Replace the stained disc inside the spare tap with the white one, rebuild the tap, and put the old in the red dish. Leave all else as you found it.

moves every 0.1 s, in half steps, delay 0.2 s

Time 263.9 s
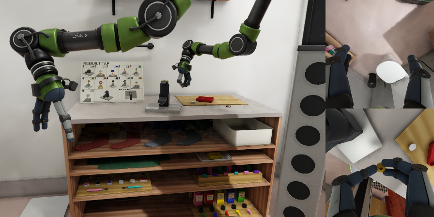C515 R528552590501600504554496584008t500487629i512512630m488513631e595495538 L428557398500600500581500442126t500575645i512426647m488426647e497482415

R401420480502486497500t500502500
R408434483502488497500i500497498
R422454484501490498500
R447484489502492501500t500502499m500498499
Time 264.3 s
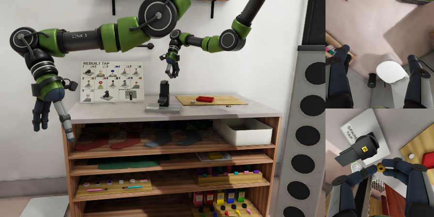C515 R511539587503600506547494588008t500487629i512512630m488513631e583489543 L428557398500600500581500442126t500575645i512426647m488426647e497482415

R472506496i500498498
R491514499t500501499m500499499
R500510500i500498499
hold
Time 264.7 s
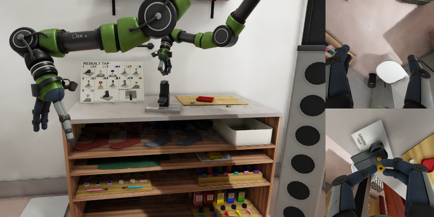C515 R503539586503600506544493589008t500487629i512512630m488513631e578486544 L427557398500600500581500442126t500575645i512426647m488426647e497482415

R503500499500500500500t500503499i500497499m500497499
Rt500504498i500496498
hold
hold
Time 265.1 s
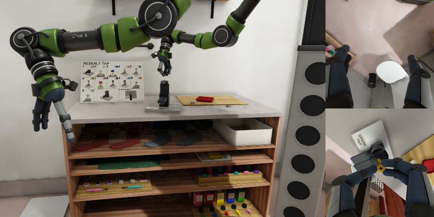C515 R503539586503600506544493589008t500487629i512512630m488513631e577485544 L428557398500600500581500442126t500575645i512426647m488426647e497482415

Rt500503499i500497498
Rt500502499
hold
hold
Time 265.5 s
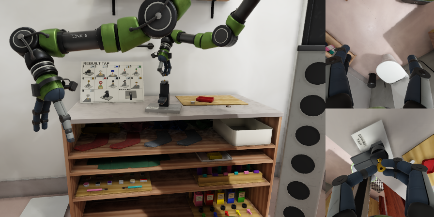C515 R503539586503600506544493589008t500487629i512512630m488513631e577485544 L428557398500600500581500442126t500575645i512426647m488426647e497482415

R504510501501500498500t500502500
R504520501504500498500
R503526499
R503524499i500498499m500498499
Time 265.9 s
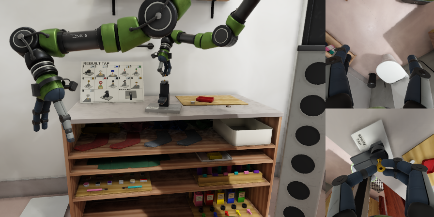C515 R503541586503600507544492589008t500487630i512512630m488513631e577485544 L428557398500600500581500442126t500575645i512426647m488426647e497482415

R503518499t500502499
R503514499m500499499
R503514499t500501499
R503512499i500499499
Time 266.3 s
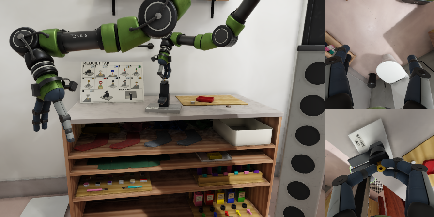C515 R503544586504600508544491589008t500487630i512512630m488513631e577486543 L428557398500600500581500442126t500575645i512426647m488426647e497482415

hold
Rt500502499i500498499m500498499
Rt500503499i500497499m500497499
Rt500504498
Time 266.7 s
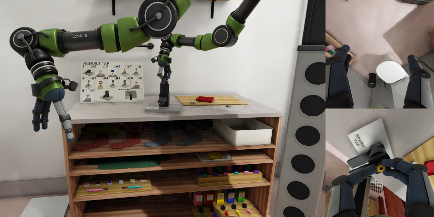C515 R503546585504600508544491589008t500487629i512512630m488513630e577486543 L428557398500600500581500442126t500575645i512426647m488426647e497482415

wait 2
R502502501500508500500t500503499
R502502501500518500500t500502499
R502502501499530502500
R502500501499536502500
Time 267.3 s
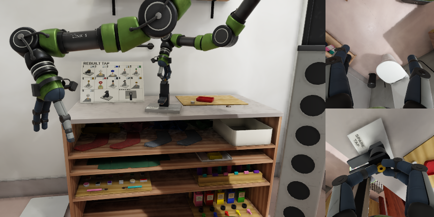C515 R503546586504600508547491588008t500487629i512512630m488513630e578486543 L428557398500600500581500442126t500575645i512426647m488426647e497482415

R502500501499536502500
R502500501499532502500i500498499m500498499
R503500499500522500500t500501500i500499500m500499500
R504500501499510502500t500499500i500501500m500501500
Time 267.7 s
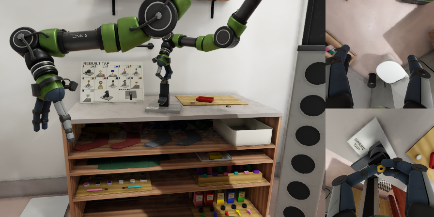C515 R503546586505600507563492577008t500487629i512512630m488513631e580487542 L428557398500600500581500442126t500575645i512426647m488426647e497482415

R504500501496500502500t500498500i500502500m500502500
R503500502493492507500t500496500i500504500m500504500
R503500502490488508500t500496500i500504500m500504500
R503500502489484509500
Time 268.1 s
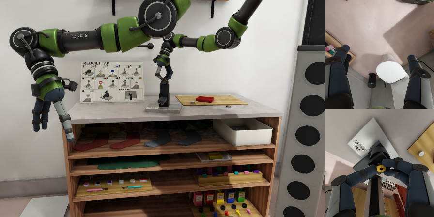C515 R503546585504600505566494575012t500485629i512514630m488515631e580488542 L427557398500600500581500442126t500575645i512426647m488426647e497482415

R504500501491476506500t500498500i500502500
R504500501495464504500i500502500
R504498501499448502500
R503498499500436500500t500504501i500496501m500496500
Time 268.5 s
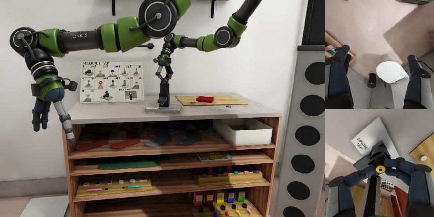C515 R503546586500600500556500583018t500482629i512517630m488518631e579486544 L428557398500600500581500442126t500575645i512426647m488426647e497482415

R503498499500436500500m500495500
R503498499500448500500t500504500m500495500
R503498499500488500500t500505497i500497498m500496498
R503500499500530500500t500508495i500495497m500495497
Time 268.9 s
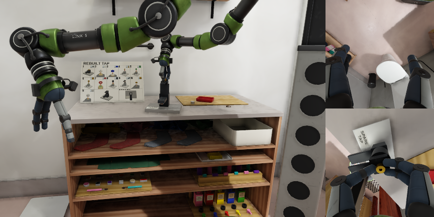C515 R503546586500600500524500597012t500485630i512514631m488514631e574482548 L427557398501600500581500442126t500575645i512426647m488426647e497482415

R503498499500572500500t500506496i500497497m500496497
R503498499500598500500t500503499i500499500m500496499
R503498499500612500500
R502498501499618502500t500503499m500495498
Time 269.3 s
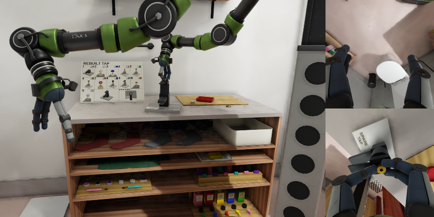C515 R503547586500600500551499586008t500487628i512511629m488514630e579486545 L428557398500600500581500442126t500575645i512426647m488426647e498482415

R502498501499620502500i500499500
R502498501501620503500t500502499m500496498
R503498499501618503500i500500501
R503498499501616503500
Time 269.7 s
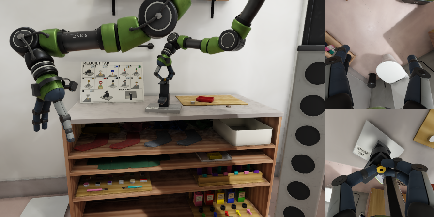C515 R503546586501600500594499534008t500487629i512511630m488514631e587492537 L428557398500600500581500442126t500575645i512426647m488426647e497482415

R503498499501604503500
R502498501502582501500t500502500m500498499
R502498501502532501500t500501500m500499500
R501498498500480500500t500499500i500501500m500501500
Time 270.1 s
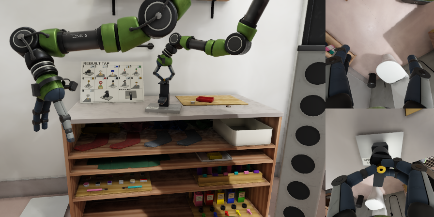C515 R503546586500600500597500475009t500486629i512511630m488514631e591495531 L428557398500600500581500442126t500575645i512426647m488426647e497482415

R504500498500432500500t500498500i500502500m500502500
R504500498500404500500t500496499i500504499m500503499
R503500499500388500500i500504500m500504500
R503498499499382502500t500497500m500502500
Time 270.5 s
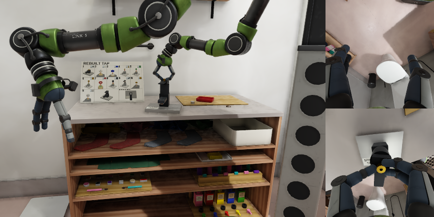C515 R503546586500600500600500499013t500484629i512513630m488516631e590495533 L428557398500600500581500442126t500575645i512426647m488426647e497482415

R501498498499380502500t500498500
R503498499499380502500i500502500
R503498499499382502500
R503498499497384501500t500503501i500496501m500496500
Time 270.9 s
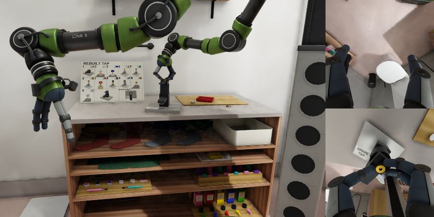C515 R503547586500600501578499562018t500482629i512516630m488518631e584490541 L428557398500600500581500442126t500575645i512426647m488426647e497482415

R503498499497396501500t500504501m500495500
R503496499498418499500t500504501i500496500
R503498499500468500500t500509495i500493497m500493497
R503498499500520500500t500516489i500488493m500487493
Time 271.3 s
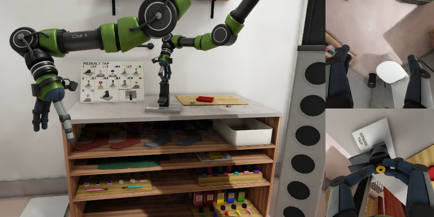C515 R503546586500600500525500597011t500485630i512513631m488514631e575483547 L427557398500600500581500442126t500575645i512426647m488426647e497482415

R503498499500568500500t500515489
R502496501500598500500t500510494i500493497m500490495
R502496501500612500500t500505498i500497499m500493497
R502496501499618502500t500501500i500500501m500496498
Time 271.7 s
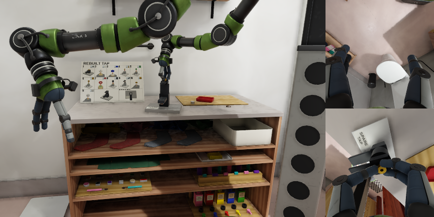C515 R503547586501600500551499586004t500489627i512509628m488513630e579486545 L428557398500600500581500442126t500575645i512426647m488426647e498482415

R502498501501618503500t500499501i500502501m500498499
R503498499501618503500t500499501
R503498499501618503500m500498500
R503498499501616503500i500502501m500499500
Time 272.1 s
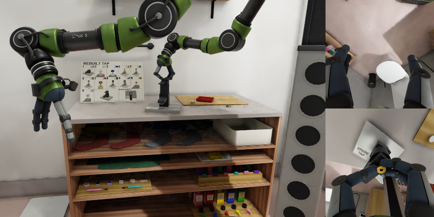C515 R503546586501600500594499535007t500487629i512510630m488513631e587492537 L428557398500600500581500442126t500575645i512426647m488426647e497482415

R503498499501604503500
R500498500502586501500
R500498500500554500500t500501500i500499500
Rt500499500i500500499m500501500
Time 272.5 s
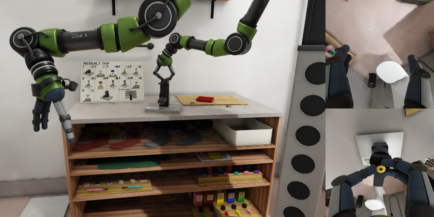C515 R503546586500600500597500474009t500486629i512512631m488513631e591495531 L428557398500600500581500442126t500575645i512426647m488426647e497482415

R503500499t500498500i500502499m500502500
R504500501500500500500t500496500i500503500m500504500
Rt500496500i500504500m500504500
hold
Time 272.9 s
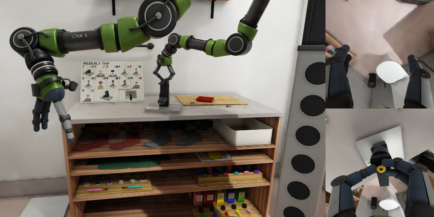C515 R503546586500600500593500464013t500484629i512513630m488515631e591495530 L428557398500600500581500442126t500575645i512426647m488426647e497482415

Rt500498500
hold
hold
R503500499500460500500
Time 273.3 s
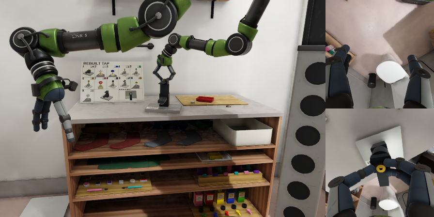C515 R503546586500600500593500464019t500481629i512516630m488518631e591496530 L428557398500600500581500442126t500575645i512426647m488426647e497482415

R503500499500422500500
R503498499499390502500
R501498498499380502500
R502498501499376502500
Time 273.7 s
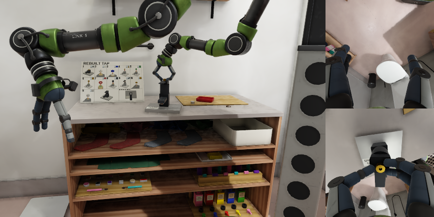C515 R503546586501600500600499506019t500481629i512516630m488518631e590494533 L428557398500600500581500442126t500575645i512426647m488426647e497482415

R500498500499376502500
R503498499499376502500t500499500
R503498499499376502500t500503500i500496500m500495499
R504498501499376502500t500504500
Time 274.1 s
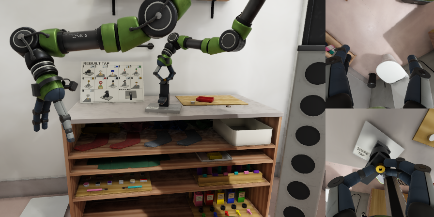C515 R503546586501600501577499563019t500481629i512516630m488518631e583490541 L428557398500600500581500442126t500575645i512426647m488426647e497482415

R503498499497388501500t500504500
R503498499497440501500t500504498i500497499m500497499
R503498499498504499500t500512492i500491495m500491495
R503498499500562500500t500514490i500490494m500489494
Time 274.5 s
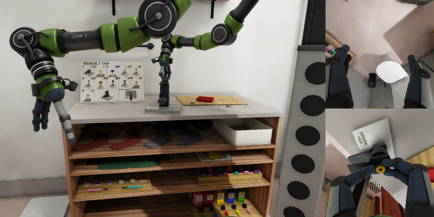C515 R503547586500600500526500597010t500485629i512512630m488514630e575482548 L427557398500600500581500442126t500575645i512426647m488426647e497482415

R503498499500596500500t500507495i500494497m500493496
R503496499500612500500t500503499i500497499m500495498
R503496499499618502500t500501501i500498500m500496499
R502496501501618503500t500503500
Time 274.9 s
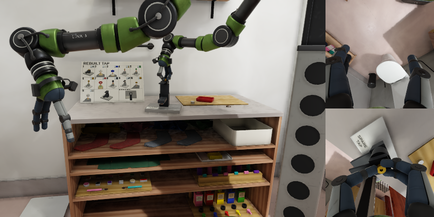C515 R503547586501600500565499576006t500488627i512510629m488512629e581487543 L428557398500600500581500442126t500575645i512426647m488426647e498482415

R502498501501618503500t500504498i500497499
R502498501502618501500
R502498501502616501500t500503499i500498500m500497499
R503498499501604503500t500500501i500500501m500498499
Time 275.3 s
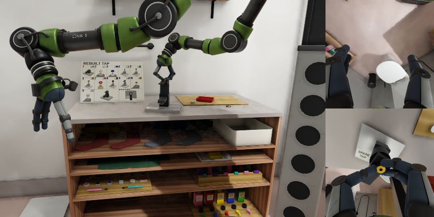C515 R503546586501600500598499518007t500487628i512510629m488512630e588493535 L428557398500600500581500442126t500575645i512426647m488426647e497482415

R501498498501584503500
R503498499501534503500t500501499i500500499m500499499
R501500498500480500500t500500499m500501500
R503500499500432500500t500499499i500502499m500502500
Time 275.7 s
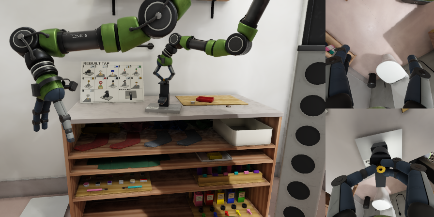C515 R503546586500600500595500469008t500486629i512511630m488513630e591495531 L428557398500600500581500442126t500575645i512426647m488426647e497482415

R503500499500402500500t500497500i500503500m500503500
R503498499499388502500t500496500i500504500m500504500
R501498498499382502500
R501498498499382502500
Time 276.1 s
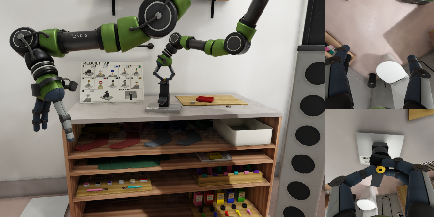C515 R503547586501600500599499515014t500484628i512514630m488516630e589494535 L428557398500600500581500442126t500575645i512426647m488426647e497482415

R503498499499380502500
R503498499499380502500
R503498499499384502500t500503501i500497501m500496500
R503498499497396501500m500495500
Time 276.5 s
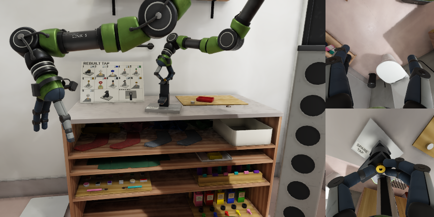C515 R503547586500600501567500575017t500482628i512515630m488517630e582488543 L428557398500600500581500442126t500575645i512426647m488426647e497482415

R503496499498418499500t500504501
R503498499498468499500t500508496i500493497m500494497
R503498499500520500500t500515489i500488493m500489493
R503498499500568500500t500511492i500491495m500491495
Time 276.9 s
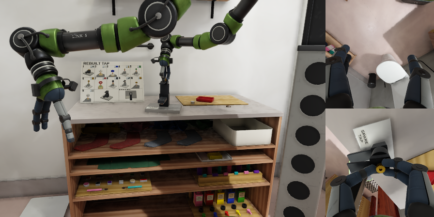C515 R503547586500600500525500597007t500487628i512511630m488512630e574482548 L427557398501600500581500442126t500575645i512426647m488426647e497482415

R504496501500598500500t500506497i500495498m500494498
R502496501500612500500t500501500i500498500m500497500
R502496501501618503500t500500501i500500501m500499500
R502498501501618503500
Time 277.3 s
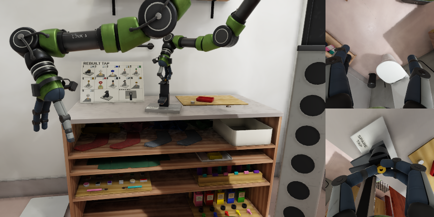C515 R503547586501600500565499576006t500487628i512510630m488512630e581487543 L428557398500600500581500442126t500575645i512426647m488426647e498482415

R503498499501618503500
R503498499499618502500t500500501i500501500m500499500
R503500499499616502500
R502500501502604501500
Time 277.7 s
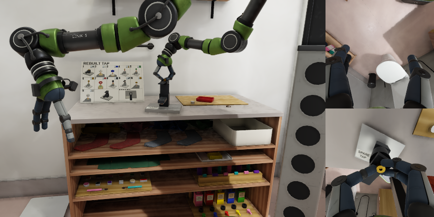C515 R503546586501600500598500518008t500486629i512511630m488513630e588493535 L428557398500600500581500442126t500575645i512426647m488426647e497482415

R502500501502584501500m500499500
R502500501502534501500m500500499
R501500498500480500500t500499500m500501500
R503500499500432500500t500498500i500502500m500502500
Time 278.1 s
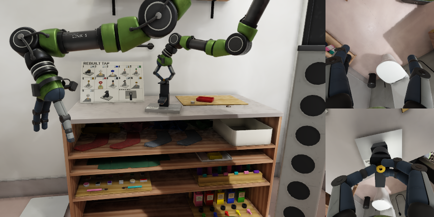C515 R503546586500600500595500469009t500486630i512512630m488513631e591495531 L428557398500600500581500442126t500575645i512426647m488426647e497482415

R504500498500402500500t500496500i500503500m500504500
R503500499499388502500t500495500i500504500m500504500
R501498498499382502500
R501498498499382502500t500496500
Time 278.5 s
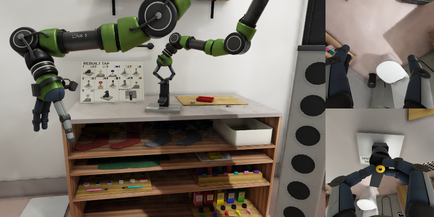C515 R503547586501600500597499524016t500482629i512515631m488517631e589494535 L428557398500600500581500442126t500575645i512426647m488426647e497482415

R503498499499380502500i500501500m500501500
R503498499499380502500t500498501
R503498499497384501500t500503501i500496500m500496500
R503498499497396501500t500504500m500495500
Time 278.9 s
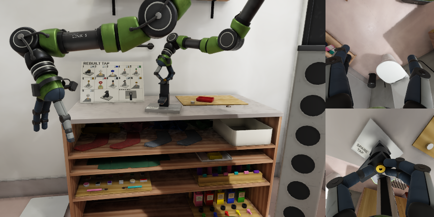C515 R503547586500600501567499575020t500479629i512516630m488518631e582488543 L428557398500600500581500442126t500575645i512426647m488426647e497482415

R503498499498418499500t500505500i500497500
R503498499500468500500t500501500m500499500
R503498499500520500500t500509495i500493497m500493497
R503500499500568500500t500512492i500491495m500491495
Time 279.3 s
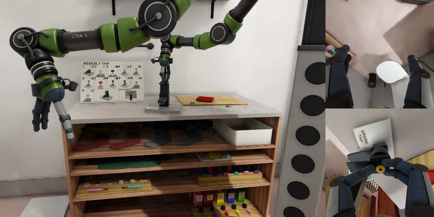C515 R503546586500600500524500597012t500484629i512513630m488513631e574482548 L427557398500600500581500442126t500575645i512426647m488426647e497482415

R503498499500598500500t500507496i500495497m500495497
R502496501500612500500t500503499i500497499m500496498
R502496501499618502500t500502500i500498500m500497499
R502496501501618503500
